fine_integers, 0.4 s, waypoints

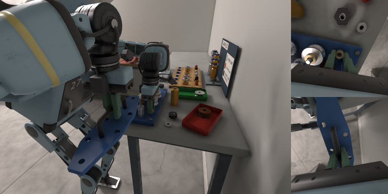R 391 -253 170, 0 2 -100, 100 -1 0, 12. L 426 -7 42, -1 0 -100, -1 -100 0, 25. Base. Camera 569 -535 374, -27 85 -45, 96 28 -4
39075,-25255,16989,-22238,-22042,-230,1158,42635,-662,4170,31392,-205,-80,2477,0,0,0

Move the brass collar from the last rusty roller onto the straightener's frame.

38992,-25219,17457,-22245,-22046,-241,5,42639,-617,3364,31370,-205,53,1535,-10,-9,-2
